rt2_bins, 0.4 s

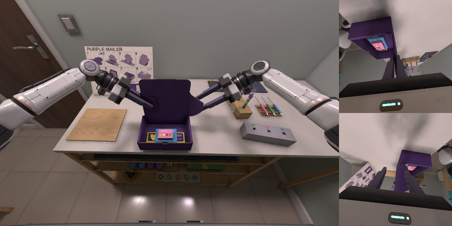R 575 -146 923, 0 77 -64, -100 0 0, 66. L 550 91 936, -1 -76 -65, 100 -2 0, 9. Base. Head 0 48. Camera 149 0 1326, 67 0 -74, 0 -100 0

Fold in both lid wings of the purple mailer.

0 108 159 128 128 128 128 123 128 128 128 128 128 128 255 128 128 128 128 128
